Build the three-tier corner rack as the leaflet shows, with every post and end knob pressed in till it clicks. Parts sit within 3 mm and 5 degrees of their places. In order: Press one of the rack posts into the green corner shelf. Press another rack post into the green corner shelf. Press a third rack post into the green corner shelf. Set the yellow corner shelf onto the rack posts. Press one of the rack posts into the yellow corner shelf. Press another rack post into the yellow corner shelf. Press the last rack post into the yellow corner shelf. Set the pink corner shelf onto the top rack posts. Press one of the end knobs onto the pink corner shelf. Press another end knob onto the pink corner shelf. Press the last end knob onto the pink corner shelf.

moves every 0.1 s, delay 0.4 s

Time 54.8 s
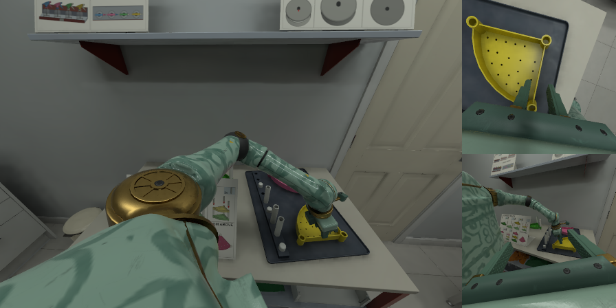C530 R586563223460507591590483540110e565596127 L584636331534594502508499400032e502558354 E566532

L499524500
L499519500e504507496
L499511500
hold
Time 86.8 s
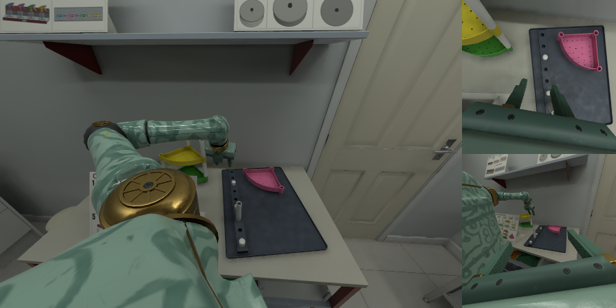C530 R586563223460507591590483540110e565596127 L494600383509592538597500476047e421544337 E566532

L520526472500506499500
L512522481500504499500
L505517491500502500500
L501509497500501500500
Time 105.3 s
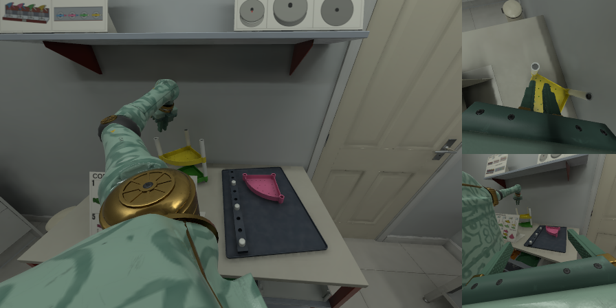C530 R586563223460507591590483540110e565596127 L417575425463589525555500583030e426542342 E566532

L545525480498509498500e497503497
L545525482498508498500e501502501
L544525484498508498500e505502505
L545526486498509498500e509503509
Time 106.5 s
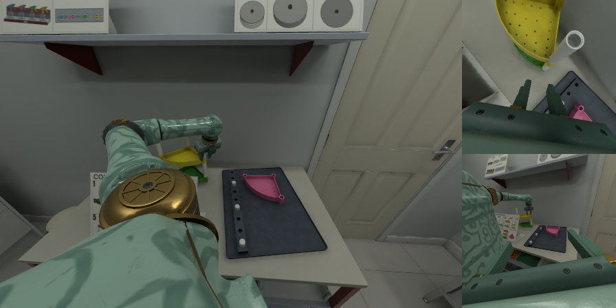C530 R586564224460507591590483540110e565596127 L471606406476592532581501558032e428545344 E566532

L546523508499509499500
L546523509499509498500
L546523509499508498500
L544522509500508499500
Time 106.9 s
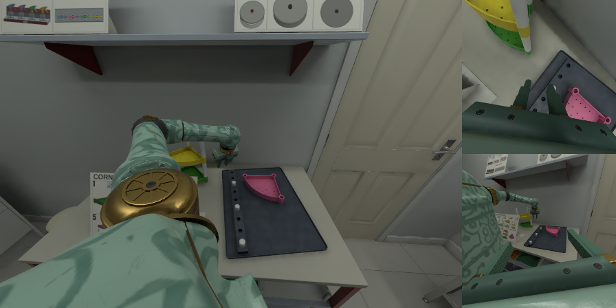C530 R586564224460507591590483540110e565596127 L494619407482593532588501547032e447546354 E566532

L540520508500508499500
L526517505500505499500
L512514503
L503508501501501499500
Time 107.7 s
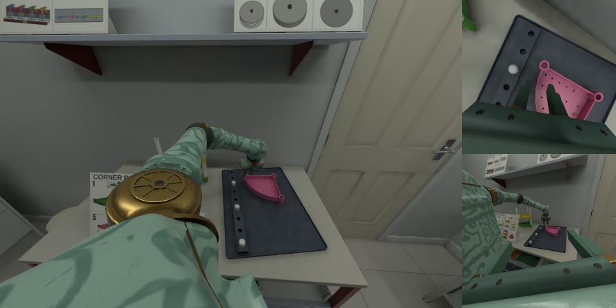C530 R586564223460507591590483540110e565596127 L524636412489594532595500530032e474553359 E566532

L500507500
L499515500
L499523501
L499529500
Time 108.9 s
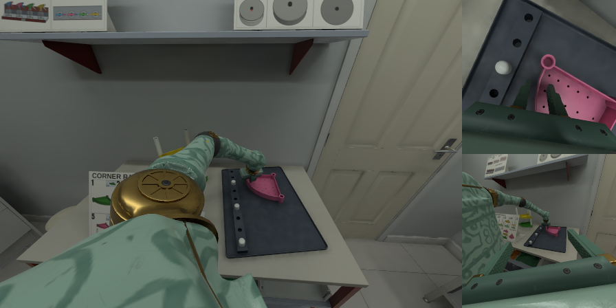C530 R586562223460507591590483540110e565596127 L524651412490594532595500530032e480560358 E566532

hold
L500498500
L500492500
L500484500
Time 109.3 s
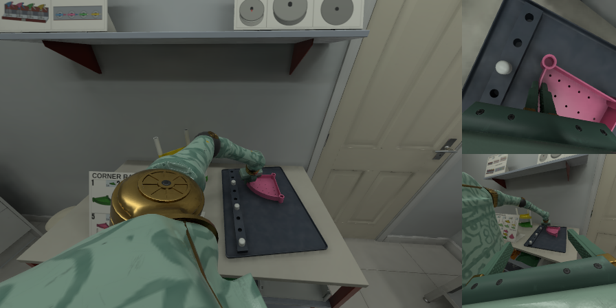C530 R586562223460507591590483540110e565596127 L524651412490594532595500530002e479560358 E566532

L500474500
L500465500
L498461499
L497462499500499500500
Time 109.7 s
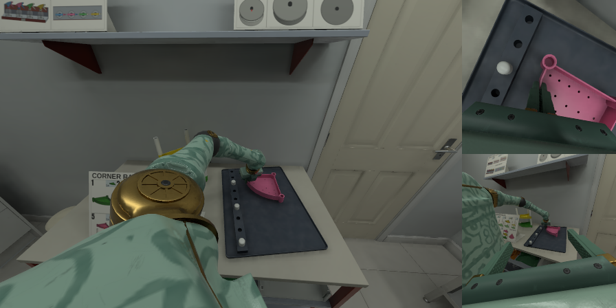C530 R586562223460507591590483540110e565596127 L523649412490594533595500530002e479559358 E566532

L495461500499498500500
L493461500499498500500
L490459501500497499500
L487459501500497499500
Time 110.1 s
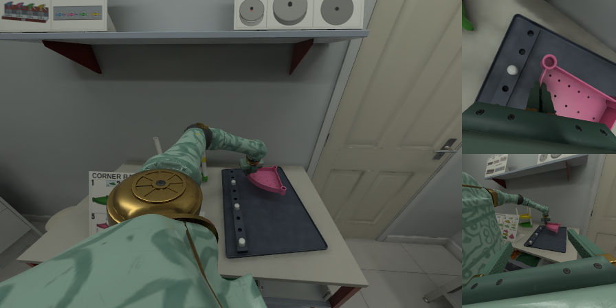C530 R586562223460507591590483540110e565596127 L523634412490594533596500530002e473554359 E566532

L483459501499496500500
L479460501499495500500
L475460502500494500500
L471461503500494500500
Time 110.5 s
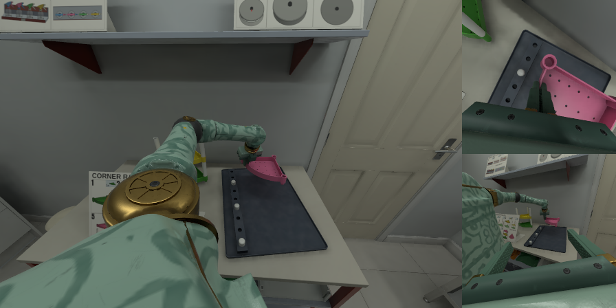C530 R586562223460507591590483540110e565596127 L519617413489594533595500532002e465548359 E566532

L467462503500493500500
L463463503499492500500
L461465503499492500500
L458467503500491499500
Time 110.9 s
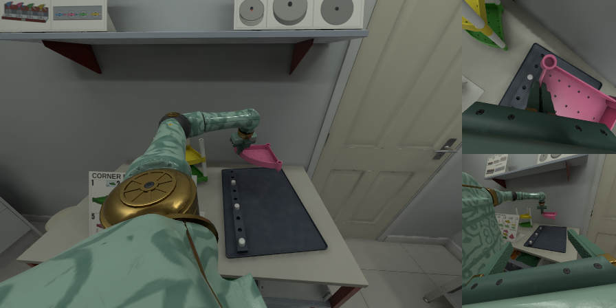C530 R586562223460507591590483540110e565596127 L510599414487594532592500539002e457545357 E566532

L455470503500491500500
L453473504500491500500e482503493
L451476504500490500500e484504493
L450480504500489500500e484504493
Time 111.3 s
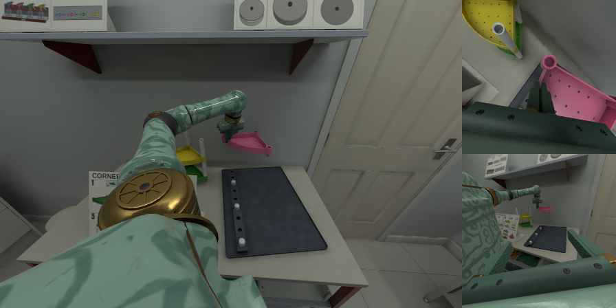C530 R586562223460507591590483540110e565596127 L491582415483594530587500550002e445543353 E566532

L449485504500489500500e485503492
L447490504500489500500e486504492
L446496504500490500500e486505493
L447501504500490500500e487505492
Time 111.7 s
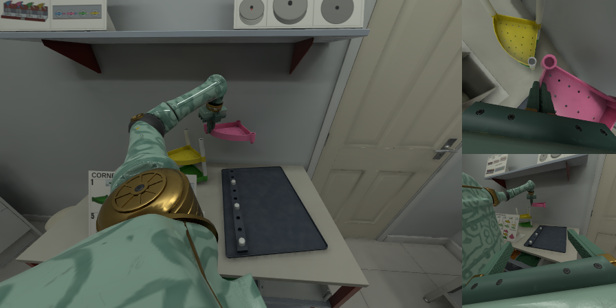C530 R586562223460507591590483540110e565596127 L471572417479594527579500561002e438544350 E566532

L447505504500490500500e488504493
L447507504500490500500e491504493
L450507504501490500500e494504495
L455506503501491500500e497504497
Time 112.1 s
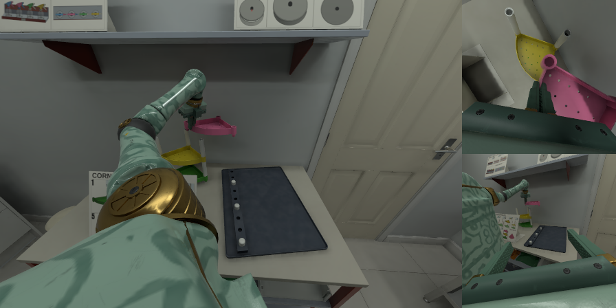C530 R586562223460507591590483540110e565596127 L451570419476594524570500572002e434546347 E566532

L468507502501494501500
L481507502501496501500
L492504501
hold
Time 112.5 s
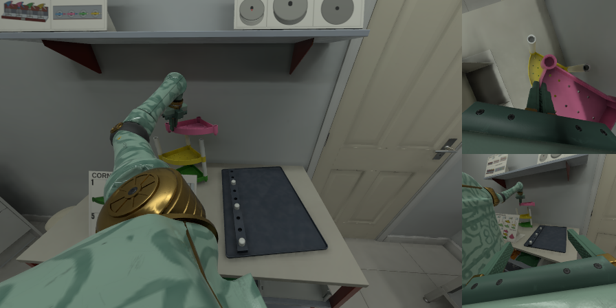C530 R586562223460507591590483540110e565596127 L429573421473594519558500581002e430547345 E566532

L500499500
L500499500500500499500
hold
hold
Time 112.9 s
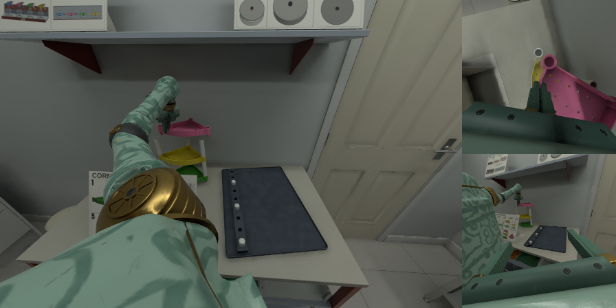C530 R586562223460507591590483540110e565596127 L421575422471594519554500584002e429548344 E566532

L493500499
L485501498501500499500
L480503498502500499500
L479504499
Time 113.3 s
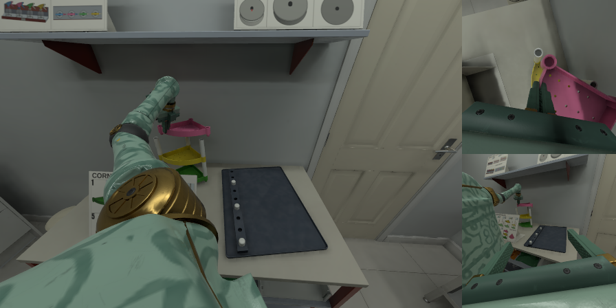C530 R586562223460507591590483540110e565596127 L421575422471594518554500584002e429548344 E566532

L486506499
L495508499
L500508499
L500507500
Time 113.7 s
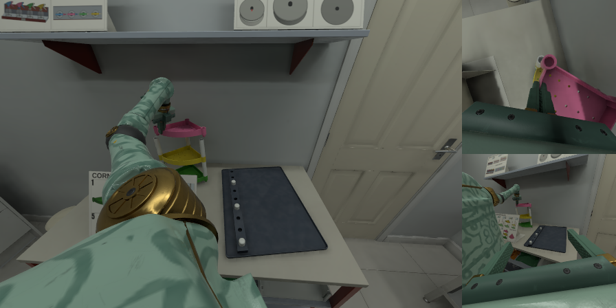C530 R586562223460507591590483540110e565596127 L415577422472594520554499584002e428549343 E566532

L500507500
L500507499
L500506499501500500500
L500505500
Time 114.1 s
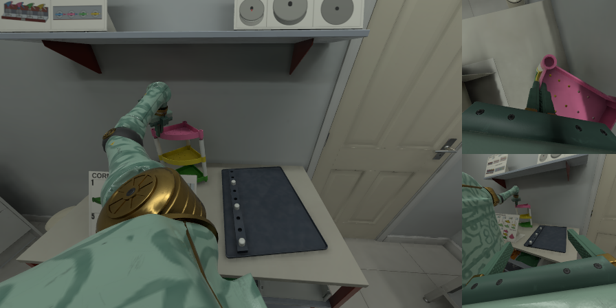C530 R586562223460507591590483540110e565596127 L412581422471594520554499584002e426550341 E566532

hold
hold
hold
L500501500499500500530
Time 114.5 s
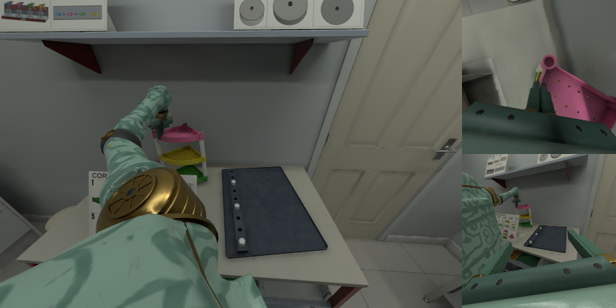C530 R586562223460507591590483540110e565596127 L412584422472594521554498584002e425551340 E566532

hold
hold
hold
L500498499
L500491499e503501503
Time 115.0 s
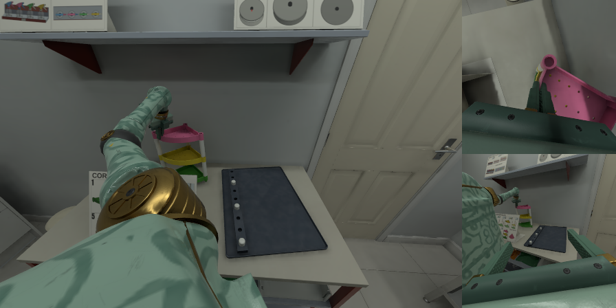C530 R586562223460507591590483540110e565596127 L412584422472594520554498584020e425551341 E566532

L500483500
L505473500500502500500
L513467499500504501500
L530474498501509501500
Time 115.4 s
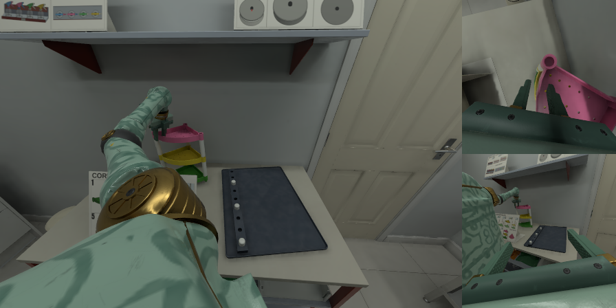C530 R586562223460507591590483540110e565596127 L412583421472594520554499584032e425551341 E566532

L544486497501515500500
L551494497500518500500
L554497497500518500516e503501502
L555499496500518500500e505502504
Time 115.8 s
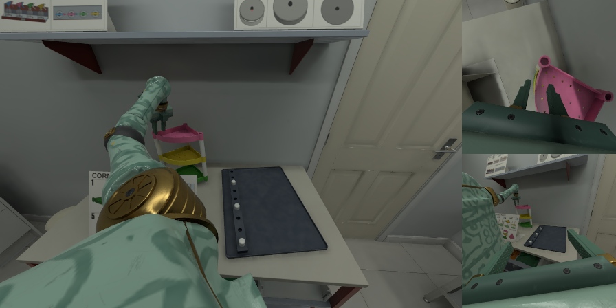C530 R586562223460507591590483540110e565596127 L415573421472594521557498582032e427549342 E566532

L555500496500518500500e506501504
L554504496500518500500e507499505
L554510496500519499500e507500505
L553516495500518499500e508502505
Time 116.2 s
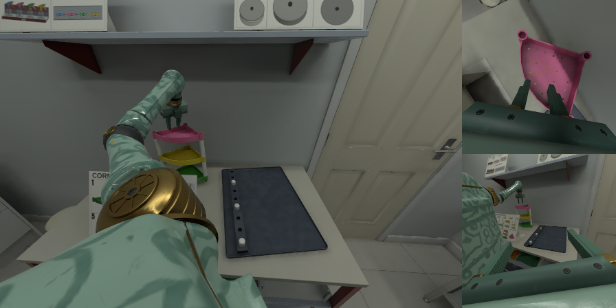C530 R586562223460507591590483540110e565596127 L436569420477593529575498566048e427549342 E566532

L551521495500517500500
L549525496501517500500
L547528496500516499500
L545532495500515499500
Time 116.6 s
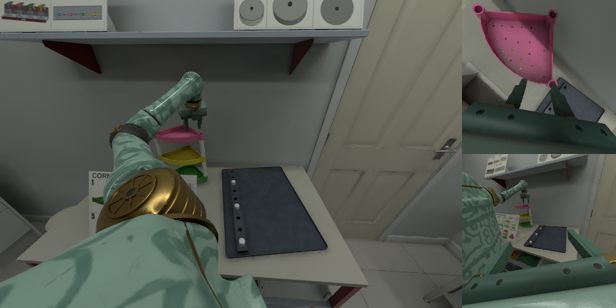C530 R586562223460507591590483540110e565596127 L459571418485593535590498544048e429549344 E566532

L543535495501515500500
L540536496501514500500
L538538496500513499500
L537540496500513499500
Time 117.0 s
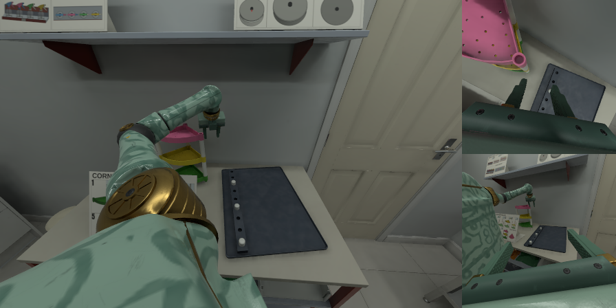C530 R586562223460507591590483540110e565596127 L480581416493592538598498521048e433549347 E566532

L535541496501513500500
L534541496501512500500
L533541496500512499500
L533541496500512499500
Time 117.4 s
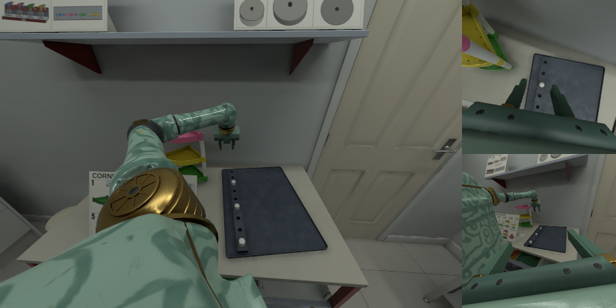C530 R586562223460507591590483540110e565596127 L498597415500592539600499501048e439547350 E566532

L533541497501512500500
L534542497501512500500
L534542496501512500500e539505507
L532539496501512500500e540507505
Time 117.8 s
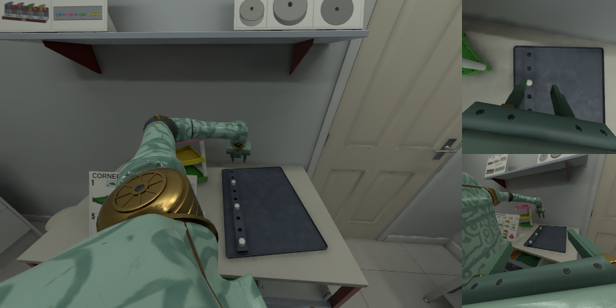C530 R586562223460507591590483540110e565596127 L514617413508592538598499482048e452546356 E566532

L528534497501511500500e534513502
L520527497500508500500e525515500
L512519498500504499500
L505509499501502499500
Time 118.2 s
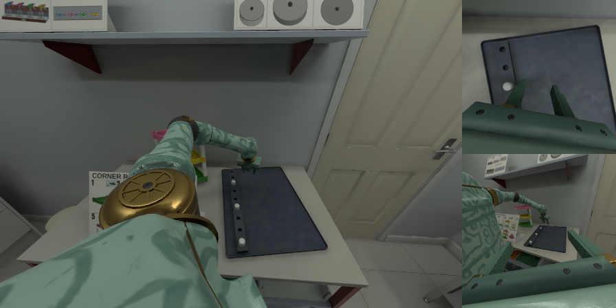C530 R586562223460507591590483540110e565596127 L529635411514592537594500465048e469548359 E566532

hold
hold
L500500500
L500500500
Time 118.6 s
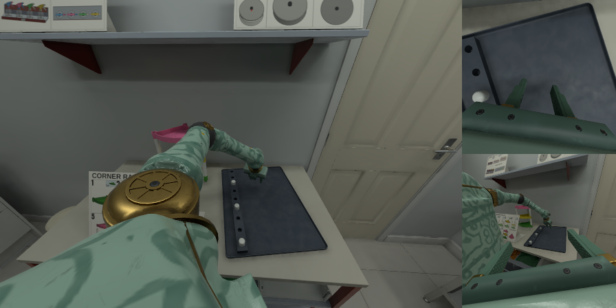C530 R586562223460507591590483540110e565596127 L537645410518592536590500457048e477553359 E566532

R499494500e501490495 L500494500e495502499
R499486499e501477491 L500485500e490501497
R499478499e501469490 L498478499e489496496
R499475499e502467492 L498475500e490492496
R500475500e503469494 L499475500e492492496
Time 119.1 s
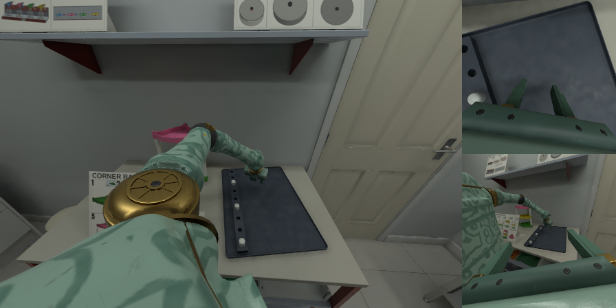C530 R586562223460507591590483540110e565596127 L537646410518591537590500456048e477553359 E566532

R501478500e501472495 L500479500e494494496
R501484500e498474495 L501485500e498496495
Re498483496 L500494499e500502495
L500499499500500500500e500504498
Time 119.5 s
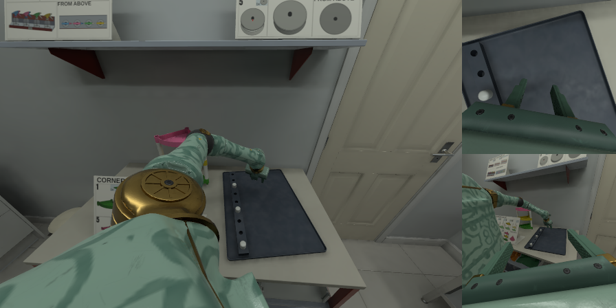C530 R587561224460507591590483540110e568591124 L539644411518591537590500456048e474559358 E566532

hold
hold
hold
L499499500
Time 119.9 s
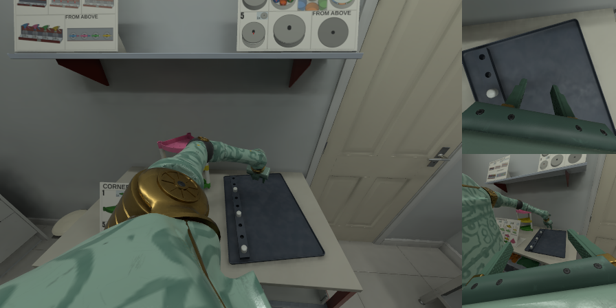C530 R589563225460507591590483540110e569589123 L540646411518591536590500456048e474566357 E566532

B495503500
B485508500
B475513500
B467517500
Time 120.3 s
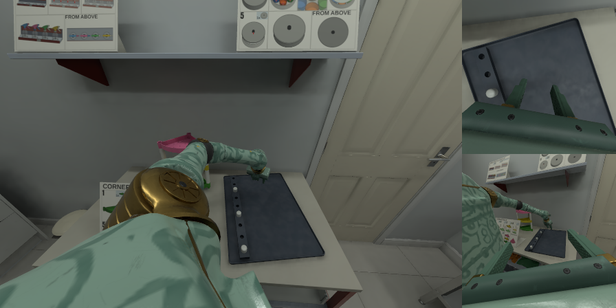C530 R589562225460507591590483540110e569589123 L540646411518591536590500456048e473566357 E566532

B463520500
B461521500
B463519500
B468517500
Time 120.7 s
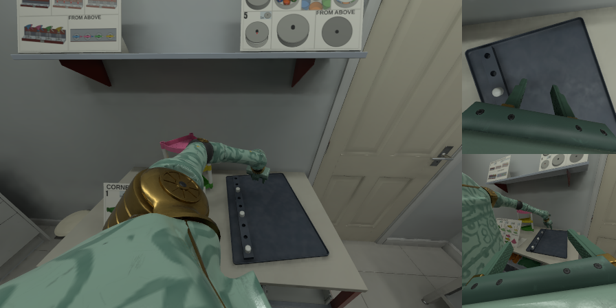C530 R589562225460507591590483541110e566588123 L540646412518591536590500456048e471566357 E566532

B476513500
B485507500
hold
hold
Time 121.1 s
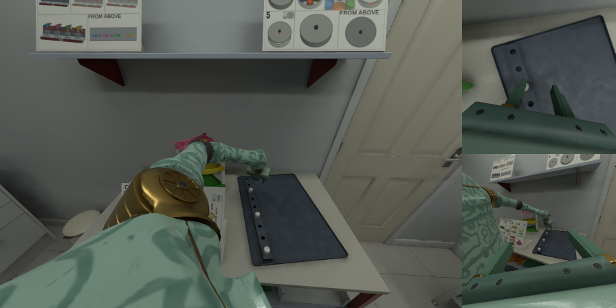C530 R589562225460507591590483540110e569589123 L540646411518591536590500456048e473566357 E566532

hold
hold
hold
L500505500
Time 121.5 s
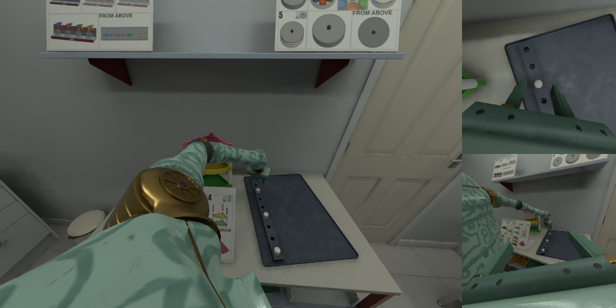C530 R589562225460507592590483540110e569589123 L540646412518591536590500456048e474566357 E566532

L501512499
L501522499
L500529500
L500531500
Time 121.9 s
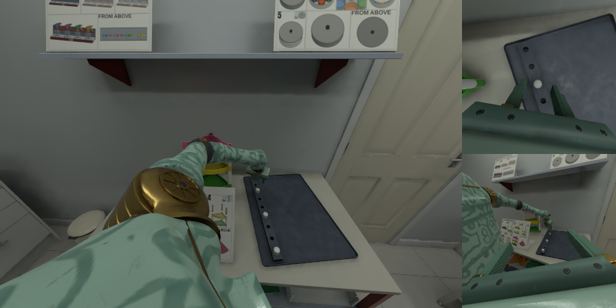C530 R589562225460507591590483540110e569589123 L540646412518591536590500456048e474566357 E566532

L500530499
L500523499
L499515500
L499507500
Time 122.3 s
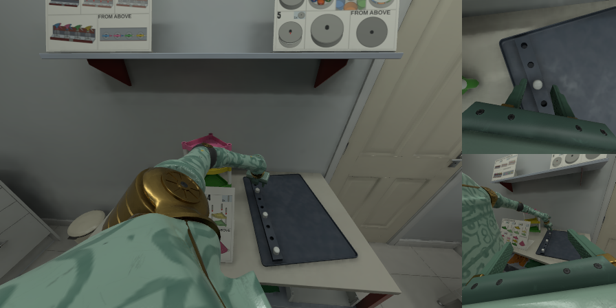C530 R589562225460507591590483540110e569589123 L540655412518591536590500456048e477571355 E566532

hold
hold
L500499500500500500460
L500499500500500500460
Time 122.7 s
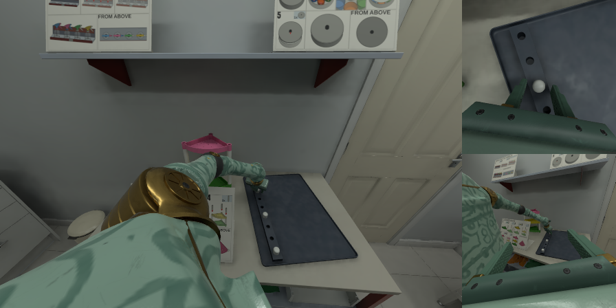C530 R589562225460507591590483540110e569589123 L540665411518591536590500457048e482577353 E566532

L500500500500500500463
hold
L500498500
L500492500
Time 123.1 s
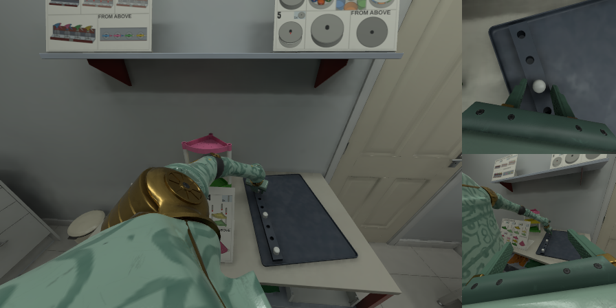C530 R589562225460507591590483540110e569589123 L540666411518591536590500457037e482577352 E566532

L500484500
L500474500
L499466500
L497462500
L495460501500499500500
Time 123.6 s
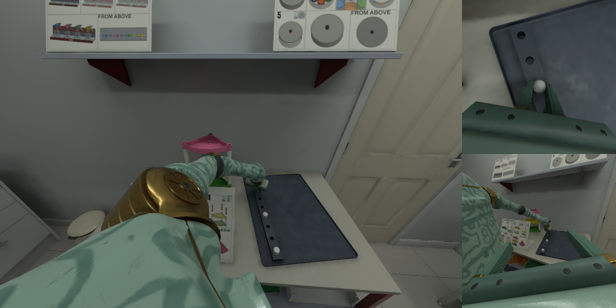C530 R589562225460507591590483540110e569589123 L540664411518591536590500456023e482576353 E566532

L493458503500498500500
L490457503499498500500
L487455504499497500500
L483454505500496500500
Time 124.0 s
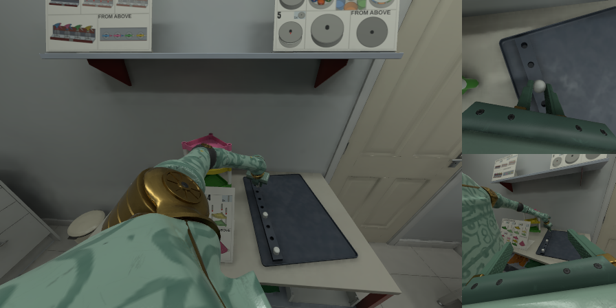C530 R589562225460507591590483540110e569589123 L540651411518591537590500456023e475569356 E566532

L480453507500495500500
L477453507499495500500
L476453508499495500500
L475454508499495500500
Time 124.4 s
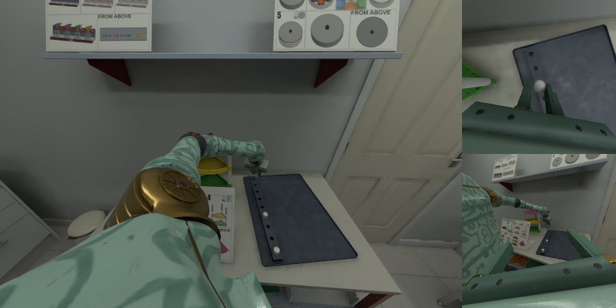C530 R589562225460507591590483540110e569589123 L535630413517591537591500460023e464557358 E566532

L473455509500494500500
L470457509500493500500
L467459510499493500500
L465461511499493500500
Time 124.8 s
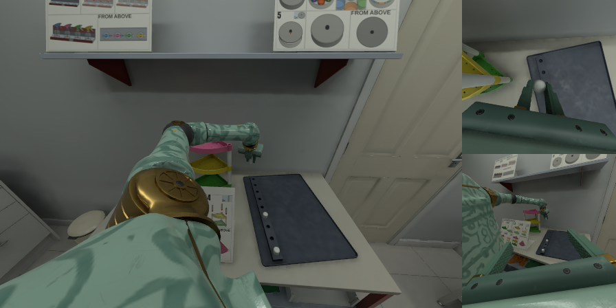C530 R589562225460507591590483540110e569589123 L526612416515591538594500465023e457550357 E566532

L464466511500492501500
L467472510500493500500
L476485507500495500500
L485498504500497500500
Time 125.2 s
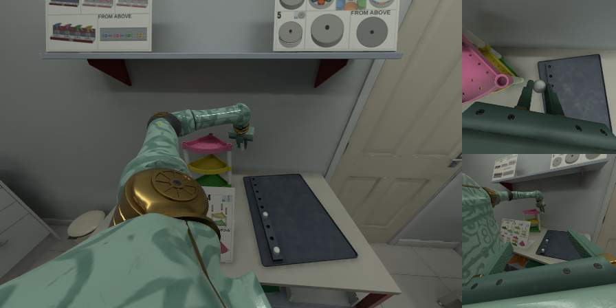C530 R589562225460507591590483540110e569589123 L514594420511591539596499474023e449543355 E566532

L494503502
hold
hold
hold
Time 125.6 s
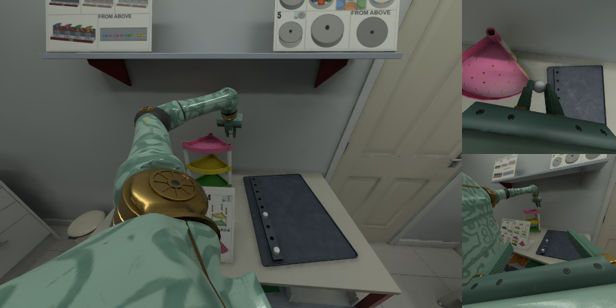C530 R589562225460507591590483540110e569589123 L500582424507591540599499483023e443539352 E566532

L500504498500500501500
L500510496e498503500
L499512496
L499511497
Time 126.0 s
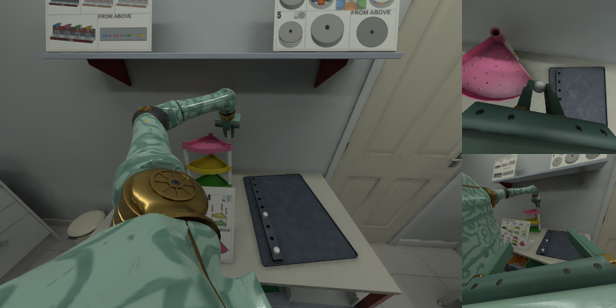C530 R589562225460507591590483540110e569589123 L499583424507591540599499484023e443539352 E566532

L499510498
L500509499
L500508500
L500507500
